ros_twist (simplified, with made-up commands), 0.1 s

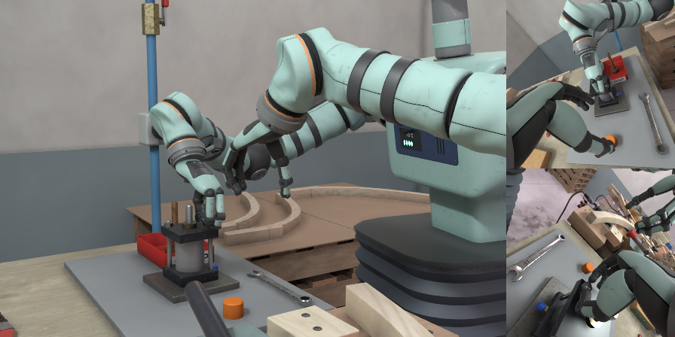R 502 -2 110, -1 0 -100, -20 98 0, 6, tips 15 26 90, 15 53 91, 6 36 62. L 457 131 200, -19 -17 -97, -66 75 0, 60, tips 12 -3 104, 20 -76 105, 5 -75 105. Base. Camera 705 865 346, -30 -94 -15, -95 31 0

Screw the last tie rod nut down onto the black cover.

right_twist: {linear: {x: 0.000, y: 0.000, z: 0.000}, angular: {x: 0.00, y: 0.00, z: 0.00}}
right_gripper: {position: 0.007}
right_thumb: {thumb_x: 0.000, thumb_y: 0.000, thumb_z: 0.000}
right_index: {index_x: -0.005, index_y: -0.012, index_z: -0.001}
right_middle: {middle_x: 0.000, middle_y: 0.000, middle_z: 0.000}
left_twist: {linear: {x: 0.000, y: 0.000, z: 0.000}, angular: {x: 0.00, y: 0.00, z: 0.00}}
left_gripper: {position: 0.060}
left_thumb: {thumb_x: 0.000, thumb_y: 0.000, thumb_z: 0.000}
left_index: {index_x: 0.000, index_y: 0.000, index_z: 0.000}
left_middle: {middle_x: 0.000, middle_y: 0.000, middle_z: 0.000}
cmd_vel: {linear: {x: 0.000, y: 0.000}, angular: {z: 0.00}}
